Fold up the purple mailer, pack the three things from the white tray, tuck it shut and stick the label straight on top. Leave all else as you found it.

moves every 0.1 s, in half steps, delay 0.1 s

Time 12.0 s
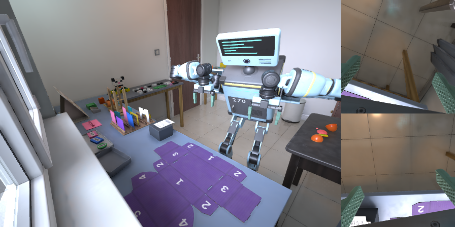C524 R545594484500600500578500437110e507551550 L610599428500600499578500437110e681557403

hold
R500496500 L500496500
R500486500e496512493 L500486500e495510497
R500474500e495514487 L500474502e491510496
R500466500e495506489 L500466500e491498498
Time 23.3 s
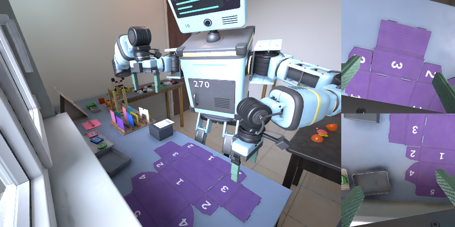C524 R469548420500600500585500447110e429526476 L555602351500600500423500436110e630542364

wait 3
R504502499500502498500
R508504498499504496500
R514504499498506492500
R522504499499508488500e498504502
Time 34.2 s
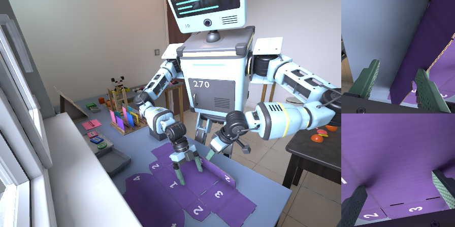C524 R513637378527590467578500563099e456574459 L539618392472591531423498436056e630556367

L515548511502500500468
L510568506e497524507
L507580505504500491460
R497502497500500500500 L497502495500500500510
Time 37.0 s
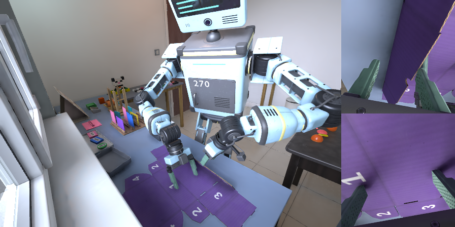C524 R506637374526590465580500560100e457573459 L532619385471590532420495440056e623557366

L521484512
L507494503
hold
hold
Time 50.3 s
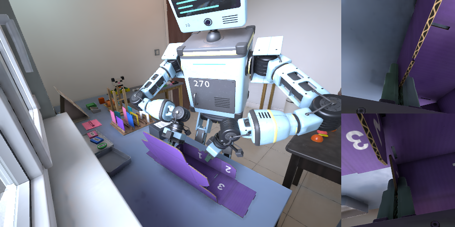C524 R485626402458579456573500432002e447576473 L534628396469590529431500427003e624561369

R511514506473494524500e513518501 L495516507500492498500
R511514506473496524500e517522502
R512516508472496522500e521526504
R510520506481498514500
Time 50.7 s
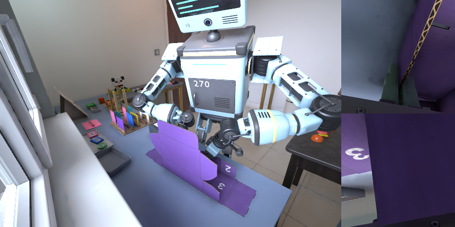C524 R487628403446558439575500434002e450580474 L534628396468590528433500426003e624562369

R507528503
R505530503495498505500
hold
R505528503
hold
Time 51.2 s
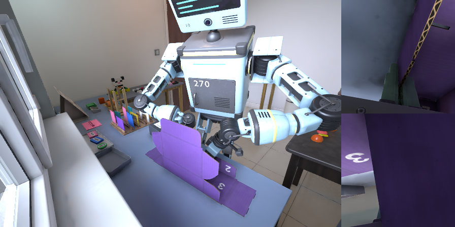C524 R487628403445555437575500434002e451582475 L534628396468590528433499426002e624562369

L497516505500496498519
L497512505
L496500501
L506472490
L517454484500500500500
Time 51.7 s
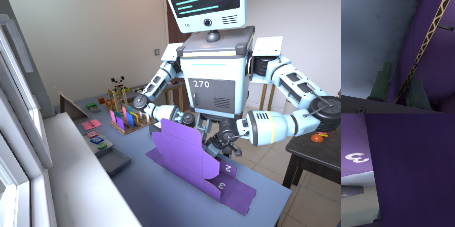C524 R487628403446555436576500435002e451582475 L533629397468591528434500425021e624563369

L522446479
L524446480502500500478
L547460473508490498500
L576480463513476495500
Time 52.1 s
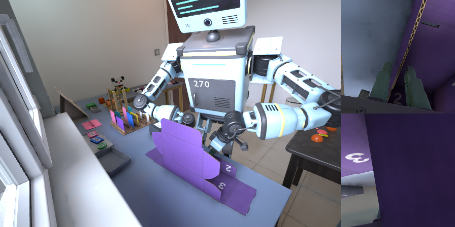C524 R487628403446555436576500435002e451582475 L538619394468591528434500425018e630557368

L593498459519468492500e596470526
L591508458519466494500e588470530
L572540462519468494500
L547572469519468494500
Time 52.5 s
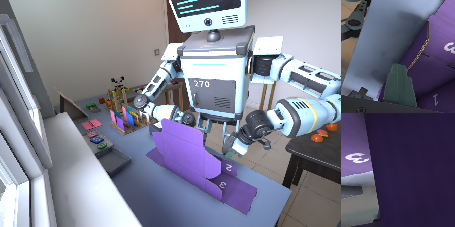C524 R488628403447555436577499436002e451582475 L555617386465588531452511413000e648551373

L506562460517474494500
L468530448513480495500
L438506450509484496500
L424504461509484496500
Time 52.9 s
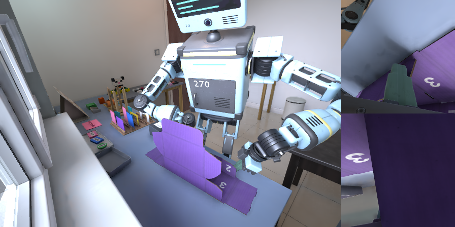C524 R488628403446555436577499436002e451582475 L558628377462586535470524408000e648555374

L416506481509484496500e426518479
L421508505509484496500e433516484
L430502536509484496500e448514489
L439494560509484496500e462512494
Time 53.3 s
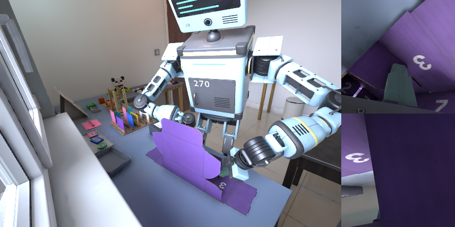C524 R488628403446555436576499435002e451582475 L541628373460584537481532407000e634559370

L463490567510484498500
L492494565510484498500
L510500547507488496500
L511500524504496499500
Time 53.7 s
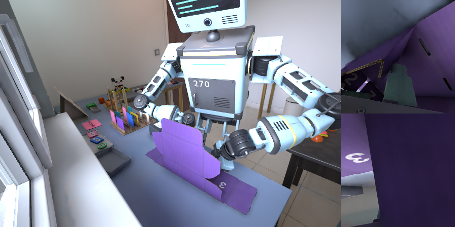C524 R488628403446555436576499435002e451582475 L534627386458582538493539408000e630561369

L506500509
L505500503
L494474483502500502500
L483444459505498503500
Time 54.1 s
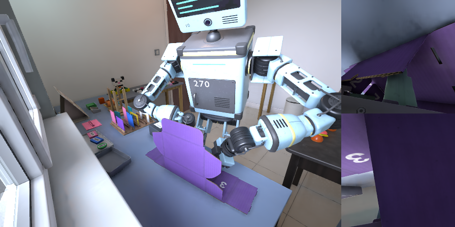C524 R488628403447555435577499436002e451582475 L535627390457582539495541409000e632561370

L487436433507498505500
L501450420509498504500
L520476414509498504500
L532496411508498507500e513492501
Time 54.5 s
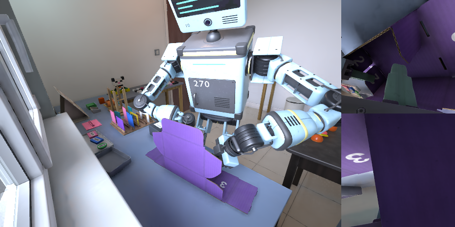C524 R488628403447555435577499436002e451582475 L534616378455579542495545411000e632557368

L540508409508498507500
L539510408507498505500
L521516409507496505500
L493518410507496505500
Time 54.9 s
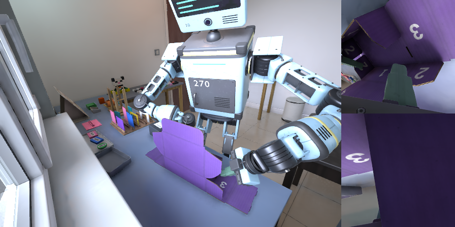C524 R488628403447555435577499436002e451582475 L542615358451574545495550413000e633557369

L466522421507498503500
L451524435505498503500
L444532459505498503500
L438544499507498503500
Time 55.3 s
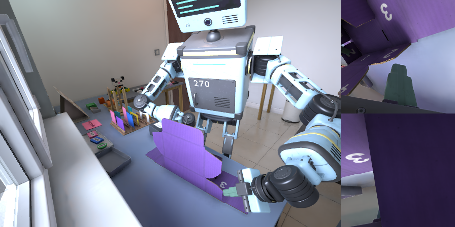C524 R488628403447555435577499436002e451582475 L537619341447570548495554416000e617561368

L447546530503496503500e465524510
L484530538494492499500
L519510533489488496500
L534500534487488497500
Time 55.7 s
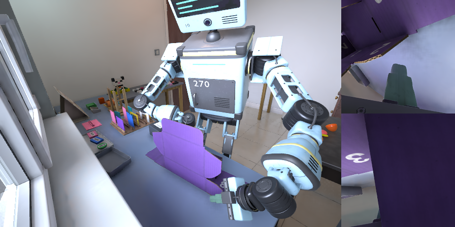C524 R488628403447555435577499436002e451582475 L528627345445568548496555417000e610565369

L528504545483488496500
L521506561480486494500
L510510574480484494500e566476504
L494514577478482494500
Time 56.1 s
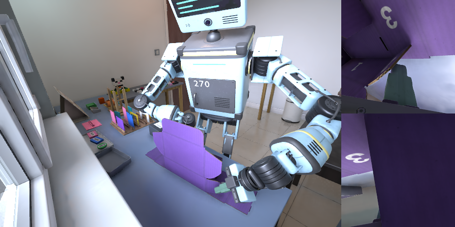C524 R488628403447555436577499436002e451582475 L534627354443576533506544410000e629562370

L469510566476482495500
L441502550476482495500
L423496531476482495500
L419494515476482495500
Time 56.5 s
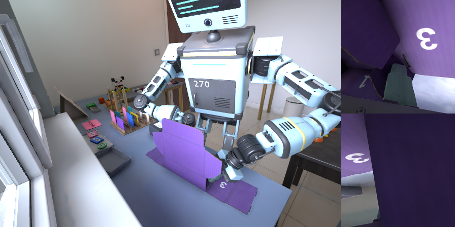C524 R488628403447555435577499436002e451582475 L529629368443581512520527406000e631559369

L435494502481484496500
L459496492
L481500490
L490500490
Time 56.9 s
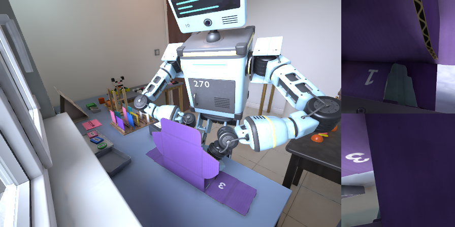C524 R487628404445555437575499434002e452582475 L516628370445584495531515406000e620563368

L502480500501496496500
L518444515501490487500
L539424520504488481500
L563432509506486478500e528450486
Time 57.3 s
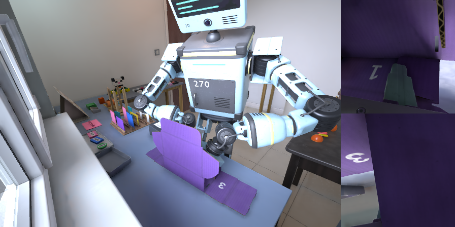C524 R488628404445555437575499434002e451582475 L517623372449586495534514407000e619561367

L578454483505486476500e541452491
L585484459507486476500e547464498
L570500456506488480500e539476502
L535506474
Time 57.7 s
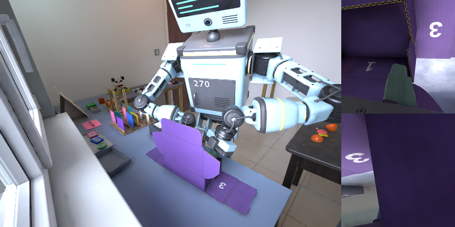C524 R488628403446555436576499435002e452582475 L532612370464593493545511412000e627551366

hold
hold
hold
hold
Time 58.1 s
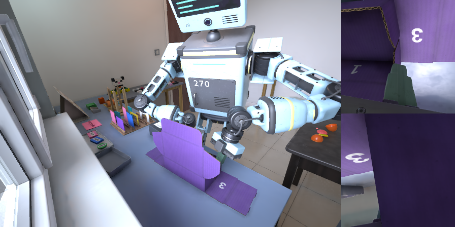C524 R488628403446555436576499435002e452582475 L536613367468594493548510413000e629550366

L535506472502494491500
L569516448504488481500
L582528435505486476500
L574542437505486476500
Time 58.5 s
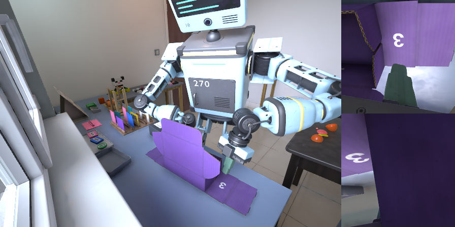C524 R488628403446555436576499435002e452582475 L546615360477597493554507416000e633549366

L569554440506486478500
L563560441506486478500e498506500
L561562442505486476500e487508497
L556562445506488478500e483514498
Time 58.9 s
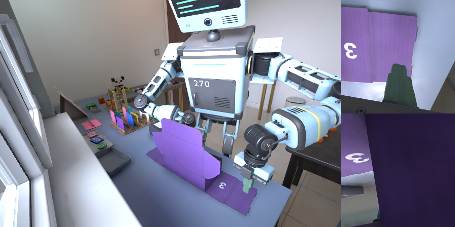C524 R488628403446555436576499435002e452582475 L560626348493600496563501422000e635550367

L537558465503492487500e486518501
L514546487
L500528498
hold
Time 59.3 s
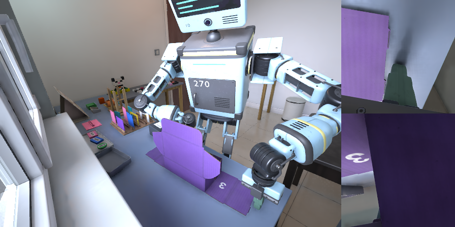C524 R488628403446555436576499435002e452582475 L567636342501600498567498425000e632553367

hold
L493506516500498498500
L490502529498498500500
L491496526490498512500
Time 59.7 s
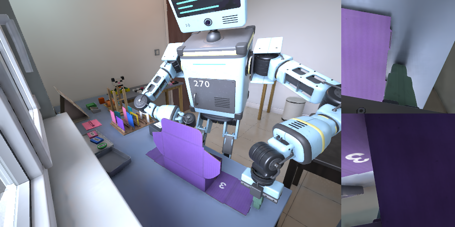C524 R488628403446555436576500435002e452582475 L566636343502600497567497426000e632553367

L496486511482498522500
L494480510480488523500
L492478508484478520500
L490480508491476523500
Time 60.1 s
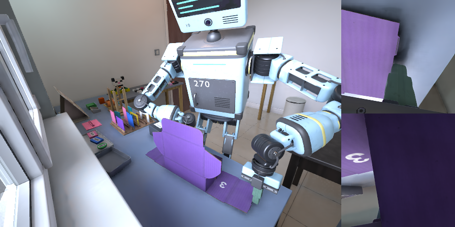C524 R488628403446555436577499436002e451582475 L567634345490598484573496431000e640552369

L492480508498480529500
L490478510507488531500
L486476511515498533500
L481482516521506532500
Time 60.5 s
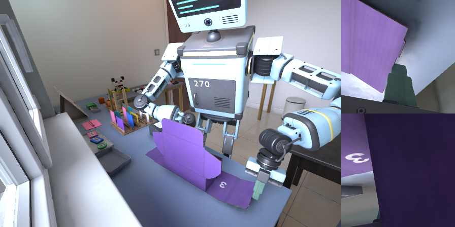C524 R488628403446555436576500436002e451582475 L566629346474595482580511441000e649551373

L472490522523510530500
L457512536526512527500
L441532550528516527500e474524493
L436536553529520520500
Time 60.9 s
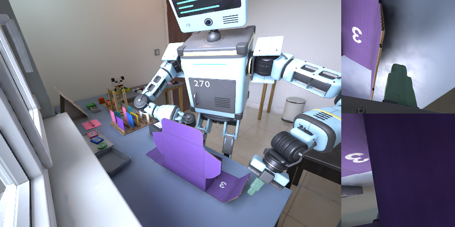C524 R488628403446555436576499435003e451582475 L561629351454589500571537440000e653551375

L444518545525522511500
L456478534513518505500
L463446528500514502518
L459434529485508505500
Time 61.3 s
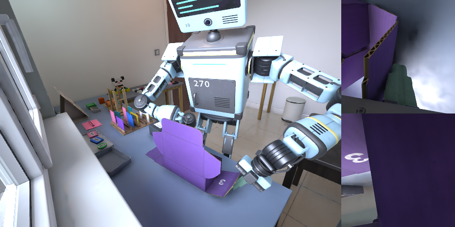C524 R488628404446554436576500435002e452582475 L551629359449584518559550437000e645555373

L453440531472502512540
L450450533468500521532
L455454526473500524500
L470470515483500516500e504498501
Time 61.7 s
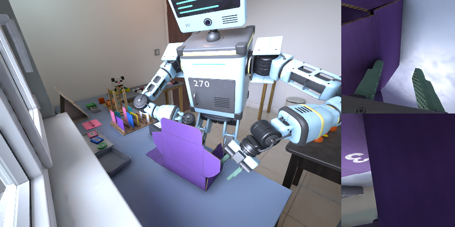C524 R488628404446554436576499435002e451582475 L541616366441581504553542427048e646552372

Le500496498
hold
hold
L479492515498500502510
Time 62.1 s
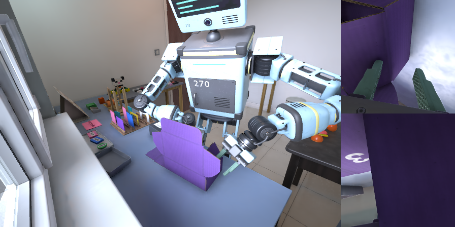C524 R488628404446554436576499435002e451582475 L539614367438578500552541425047e647552372

L461488529498500502511
L456506532496498501500
L466532524491494496497
L478538513488492492500
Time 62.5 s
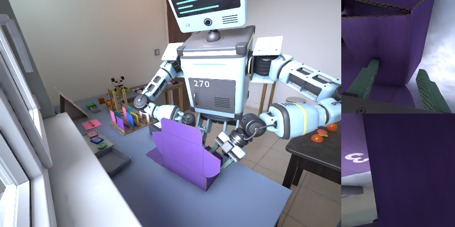C524 R488628404446554436576499435002e451582475 L532614372437578497552539424056e643555371

L490530502487490488500
L495524497485488487500
L497526495484488485486
L500534490482486483500
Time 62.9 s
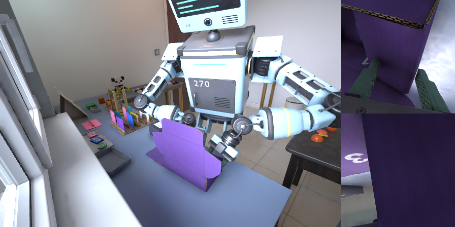C524 R488628403446554436576500435002e452582474 L531619373444581484560527425050e636561371

L498544490480484482491
L497554488475480479500e446538504
L497556488475482481491e444538506
L501538487483488489500e469524507
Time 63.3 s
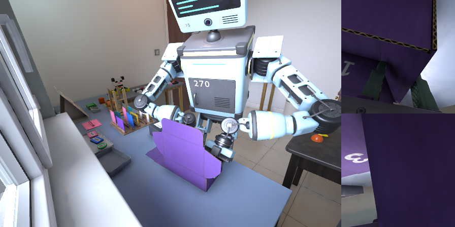C524 R488628404446554436576500435002e452582475 L531627371459583463573505431031e628567372

L505520493495496497472
L508506490
L512502487
L512500487
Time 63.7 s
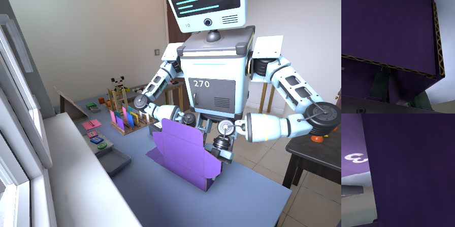C524 R488628404446554436576499435002e452582475 L532629370461582458575502434022e625570373

L508500490499500494500
L505502493
hold
hold
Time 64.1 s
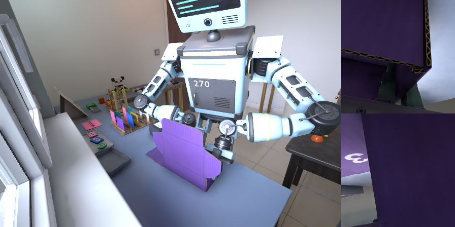C524 R488628403446554436576500435002e452582474 L533629369463583458575500434009e626569372

L502504498500500498497
L504516499499498496500
L504530501497496497503
L506542501496494493500
L501534496494494493503
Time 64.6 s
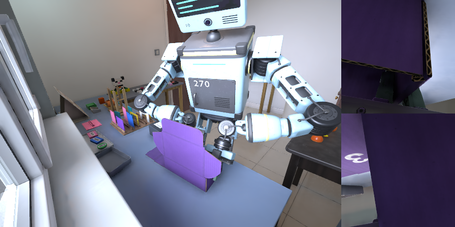C524 R488628403446554436576500435002e452582474 L534631369465583456576498435012e625570373

L503532495494494493500
R498528502495500505534 L502534498494494493500
R498520502 L500534498495494495500
R499508504499500504500
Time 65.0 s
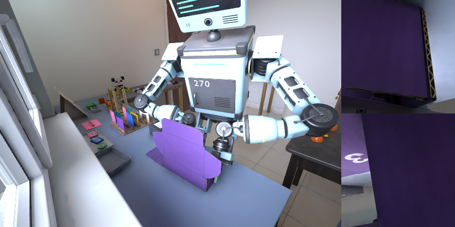C524 R488628403446554436576499435008e451582475 L534633369469583454577494437016e623571373

R505478513508500498500 L500532498494494499500
R511450522520498489500e482478494
R501436533525498484500e469466501
R485448546529498481464e459464519
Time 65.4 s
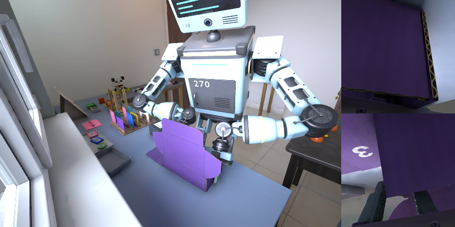C524 R490623407450563440577500436036e449580475 L534633369470584455577494437016e622572373

R467476556532498479500
R453502557532496477500
R447522557532496477500
R448532554532498477500
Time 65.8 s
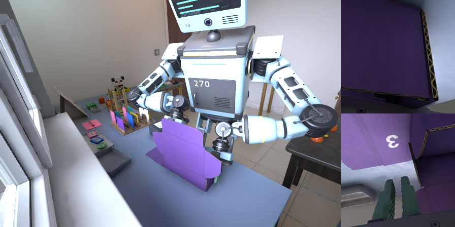C524 R484616418463582456578502438004e440573483 L534633369470584455577493437016e622572373

R449540548534498476500
R448546542534496476500e469468556
R445550541532496477500e474470549
R447548538532498477500e482476541
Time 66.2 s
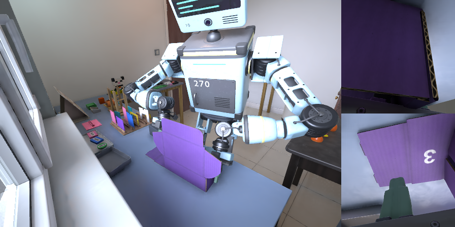C524 R474624429479595477580503440000e432567497 L534633369470584455577493437016e622572373

R447550540532498477500e489484533
R452548535530498477500e493488524
R470550523519498486500e500504510
R487544505e504512499
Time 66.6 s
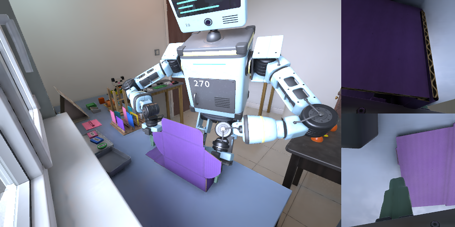C524 R463635438496600499582503442000e429563504 L534633369470584455577493437016e622571373

R500530500
R500516498
hold
hold
R512514489
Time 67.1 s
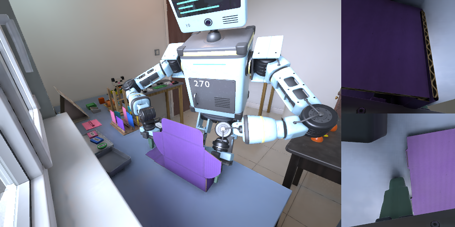C524 R462638439498600502582502443000e429564505 L534633369470584455577493437015e622572373

R520508481498500502500
R522502479487500507500
R514494487477502515500
R508486492473512516500
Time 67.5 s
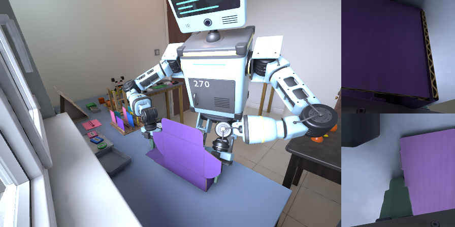C524 R463638438495600500582504442000e430565503 L534633369470584455577494437015e622572373

R511480494474522514500
R513478493475524506500
R513478493473520498500
R512478491471512488500
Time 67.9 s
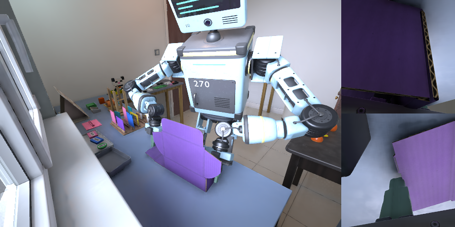C524 R464635437482597483573502432000e430566508 L534633369470584455577493437015e622572373

R514478489469502480500
R519480484470494474500
R527488476473490471500
R543510462477486468500e501498512
